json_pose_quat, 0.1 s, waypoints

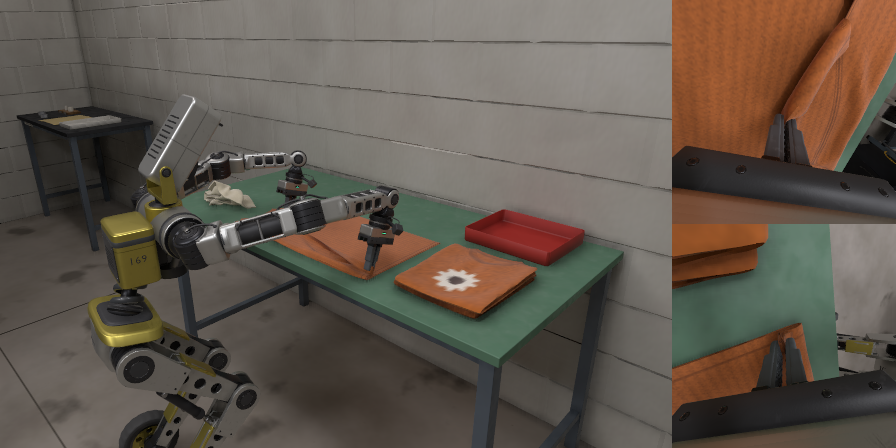R 516 -344 831, -33 -6 -94, -93 -17 34, 7. L 532 185 837, -30 -6 -95, -94 -17 31, 3. Base. Camera -318 -1442 1506, 51 78 -36, 83 -56 -2
{"right": {"position": [0.516, -0.344, 0.831], "rotation": [0.132, 0.756, -0.631, -0.109], "gripper": 0.007}, "left": {"position": [0.532, 0.185, 0.837], "rotation": [0.121, 0.758, -0.633, -0.100], "gripper": 0.003}, "base": [0.000, 0.000, 0.000]}

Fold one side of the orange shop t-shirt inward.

{"right": {"position": [0.516, -0.344, 0.830], "gripper": 0.008}, "left": {"position": [0.541, 0.186, 0.834], "rotation": [0.119, 0.759, -0.633, -0.098], "gripper": 0.001}}
